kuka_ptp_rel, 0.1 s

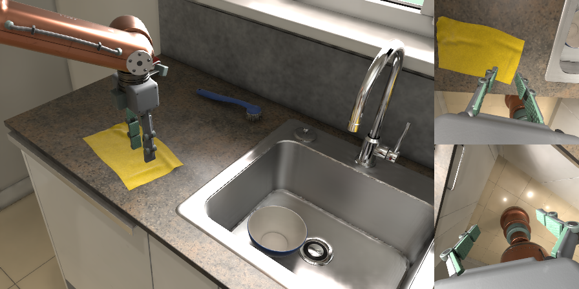R joints 107 39 -72 83 -72 98 -112, 510 14 1150, 0 0 -100, 0 -100 0, 138. L joints 27 118 -49 91 118 -67 20, 361 764 994, 2 1 -100, 56 -83 0, 49. Torso joints 390. Camera 443 2 1580, 10 79 -61, 99 -9 4

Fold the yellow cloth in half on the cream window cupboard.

L: PTP_REL {A1 0.26, A2 -0.57, A3 0.73, A4 -0.11, A5 -0.66, A6 -0.92, A7 0.69}
L: GRIP(34.3)
